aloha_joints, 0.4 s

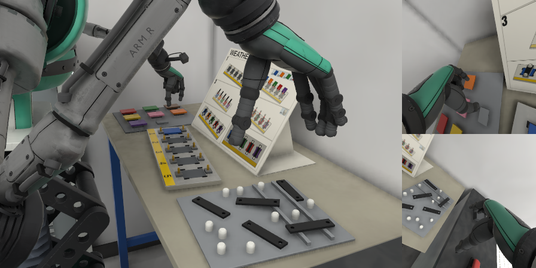R joints -14 42 57 136 67 -100 2, 321 -433 265, 0 0 -100, 100 0 0, 96, tips 15 -12 123, 21 106 124, 4 106 125, -13 107 122, -28 104 102. L joints 54 75 -68 112 35 -71 86, 484 388 80, -1 1 -100, -78 -63 0, 42, tips 15 -7 124, 15 -86 125, 6 -43 74, -10 -40 66, -22 -39 60. Torso joints 261. Base. Camera 65 -768 413, 39 85 -35, 91 -41 0
[0.950, 1.313, -1.192, 1.947, 0.617, -1.240, 1.505, 0.44, 0.015, -0.007, 0.124, 0.015, -0.086, 0.125, 0.006, -0.043, 0.074, -0.010, -0.040, 0.066, -0.022, -0.039, 0.060, -0.253, 0.730, 1.004, 2.370, 1.166, -1.752, 0.040, 1.00, 0.015, -0.012, 0.123, 0.021, 0.106, 0.124, 0.004, 0.106, 0.125, -0.013, 0.107, 0.122, -0.028, 0.104, 0.102, 0.261, 0.000, 0.000, 0.000]

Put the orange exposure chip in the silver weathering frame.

[0.964, 1.212, -1.157, 1.834, 0.617, -1.446, 1.695, 0.44, 0.015, -0.008, 0.124, 0.015, -0.086, 0.125, 0.006, -0.043, 0.074, -0.010, -0.040, 0.066, -0.021, -0.039, 0.060, -0.253, 0.730, 1.003, 2.369, 1.166, -1.752, 0.040, 1.00, 0.015, -0.012, 0.123, 0.021, 0.106, 0.124, 0.004, 0.106, 0.125, -0.013, 0.107, 0.122, -0.028, 0.104, 0.102, 0.261, 0.000, 0.000, 0.000]
